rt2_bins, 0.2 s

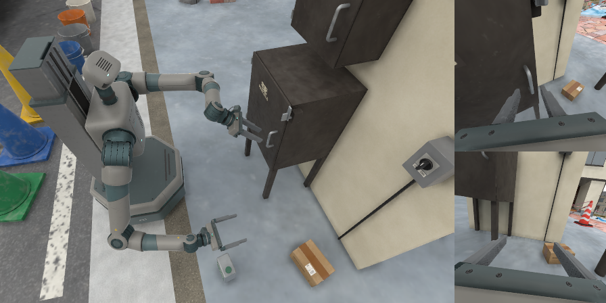R 558 -506 307, 98 16 -14, 16 -99 1, 126. L 706 -197 666, 80 -17 -58, -21 -98 0, 54. Camera 415 -891 1522, 11 58 -80, 98 -19 1

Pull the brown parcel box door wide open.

0 128 128 128 128 128 128 5 132 127 126 128 128 128 153
